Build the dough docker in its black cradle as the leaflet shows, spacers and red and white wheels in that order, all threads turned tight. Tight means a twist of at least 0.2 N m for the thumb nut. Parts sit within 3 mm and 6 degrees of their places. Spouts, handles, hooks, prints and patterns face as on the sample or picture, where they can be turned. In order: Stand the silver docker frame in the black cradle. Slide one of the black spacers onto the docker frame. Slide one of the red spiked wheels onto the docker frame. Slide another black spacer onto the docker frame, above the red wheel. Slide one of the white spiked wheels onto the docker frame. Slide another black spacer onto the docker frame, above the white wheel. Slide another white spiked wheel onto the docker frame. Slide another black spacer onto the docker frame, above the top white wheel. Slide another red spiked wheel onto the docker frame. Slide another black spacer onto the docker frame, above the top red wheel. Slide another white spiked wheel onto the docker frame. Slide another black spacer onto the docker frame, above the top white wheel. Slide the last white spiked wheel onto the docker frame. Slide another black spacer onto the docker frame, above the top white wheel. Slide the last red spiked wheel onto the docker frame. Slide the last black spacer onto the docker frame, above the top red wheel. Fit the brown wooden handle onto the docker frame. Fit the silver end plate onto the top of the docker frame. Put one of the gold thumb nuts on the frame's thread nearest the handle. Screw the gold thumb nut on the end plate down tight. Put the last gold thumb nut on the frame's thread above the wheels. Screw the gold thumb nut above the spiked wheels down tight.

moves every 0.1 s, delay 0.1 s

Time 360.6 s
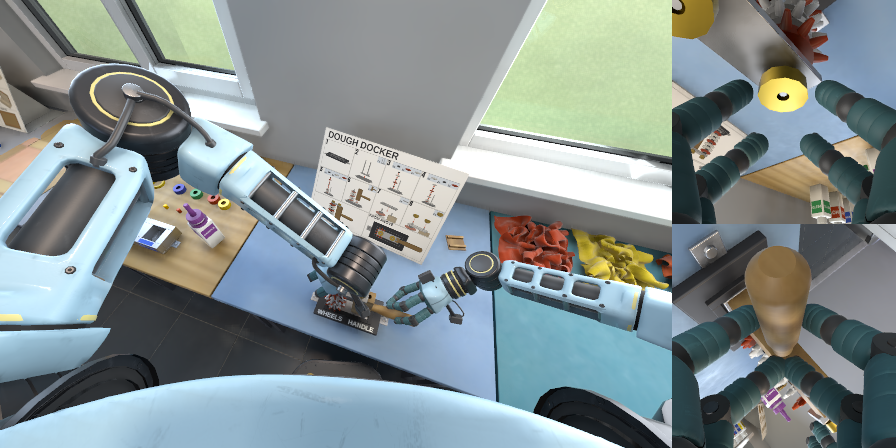C556 R537653290421557477475436427020t518480631i519516631m481506630r481495631e620574258 L497632302475593526428500431035t519526631i519474631m481479630r481521630e447543307

Ri499486495 L495496492500430500500m500496501r500504501
Ri499486495 L497495491500430500500
Ri499486495 L498495492500430500500
Ri499486495 L500497492500430500500e487508501
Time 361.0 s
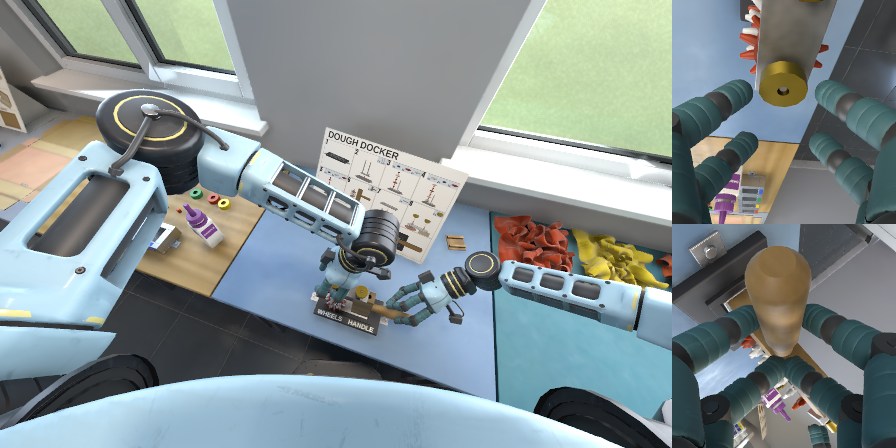C556 R537653290421557477475436427020t518480631i519516631m481506630r481495631e620574257 L496631299464593498505500400035t519526631i519474631m481475631r481525631e446548308

Ri499486495 L501498492501430500500m500499500e481506501
Ri499486495 L503499493501430500500
Ri499486495 L504499494500430500500
Ri499486495 L505500496500429499500
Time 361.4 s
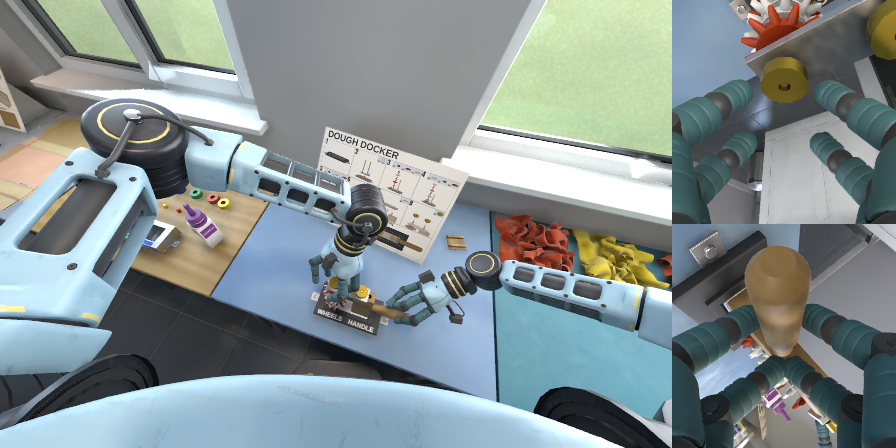C556 R537653289421557477475436427020t518480631i519516631m481506630r481495631e621574257 L497630296478593472579500438035t519526631i519474631m481474631r481525631e438550308

Ri499486495 L505500497500429499500
Ri499486495 L506500498500430500500e465499495
Ri499486495 L506500499500430500500e466494493
Ri499486495 L506499501500430500500
